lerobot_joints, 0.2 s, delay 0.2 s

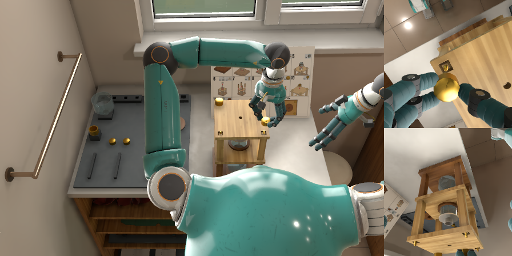R joints 61 86 -22 131 -61 76 79, 328 -171 1133, 14 53 -84, -97 24 0, 126, tips 0 -75 146, 12 74 147, -12 74 147. L joints 126 42 -83 102 -57 85 150, 343 -11 1140, 0 0 -100, 42 91 0, 18, tips 0 18 145, 12 -18 147, -12 -16 146. Torso joints 485. Base. Camera -471 95 1971, 67 10 -74, 11 -99 -4
{"right_j1.pos": 61.0, "right_j2.pos": 86.2, "right_j3.pos": -21.7, "right_j4.pos": 130.7, "right_j5.pos": -61.2, "right_j6.pos": 75.9, "right_j7.pos": 78.6, "right_grip.pos": 100, "right_thumb_x.pos": 0.0, "right_thumb_y.pos": -74.9, "right_thumb_z.pos": 145.6, "right_index_x.pos": 11.5, "right_index_y.pos": 73.7, "right_index_z.pos": 146.7, "right_middle_x.pos": -11.5, "right_middle_y.pos": 73.7, "right_middle_z.pos": 146.7, "left_j1.pos": 126.5, "left_j2.pos": 42.0, "left_j3.pos": -83.0, "left_j4.pos": 102.3, "left_j5.pos": -57.4, "left_j6.pos": 85.3, "left_j7.pos": 149.9, "left_grip.pos": 14, "left_thumb_x.pos": 0.0, "left_thumb_y.pos": 18.5, "left_thumb_z.pos": 145.5, "left_index_x.pos": 11.5, "left_index_y.pos": -18.0, "left_index_z.pos": 146.8, "left_middle_x.pos": -11.5, "left_middle_y.pos": -15.8, "left_middle_z.pos": 146.3, "t1.pos": 485.3, "forward.pos": 0.0, "left.pos": 0.0, "turn_left.pos": 0.0}

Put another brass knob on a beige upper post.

{"right_j1.pos": 60.9, "right_j2.pos": 86.2, "right_j3.pos": -21.7, "right_j4.pos": 130.7, "right_j5.pos": -61.2, "right_j6.pos": 75.9, "right_j7.pos": 78.5, "right_grip.pos": 100, "right_thumb_x.pos": 0.0, "right_thumb_y.pos": -74.9, "right_thumb_z.pos": 145.6, "right_index_x.pos": 11.5, "right_index_y.pos": 73.6, "right_index_z.pos": 146.8, "right_middle_x.pos": -11.5, "right_middle_y.pos": 73.6, "right_middle_z.pos": 146.8, "left_j1.pos": 125.5, "left_j2.pos": 42.8, "left_j3.pos": -83.9, "left_j4.pos": 106.9, "left_j5.pos": -59.7, "left_j6.pos": 81.8, "left_j7.pos": 153.1, "left_grip.pos": 3, "left_thumb_x.pos": 0.0, "left_thumb_y.pos": 4.8, "left_thumb_z.pos": 140.5, "left_index_x.pos": 11.5, "left_index_y.pos": -6.0, "left_index_z.pos": 142.9, "left_middle_x.pos": -11.5, "left_middle_y.pos": -6.8, "left_middle_z.pos": 143.3, "t1.pos": 485.3, "forward.pos": 0.0, "left.pos": 0.0, "turn_left.pos": 0.0}
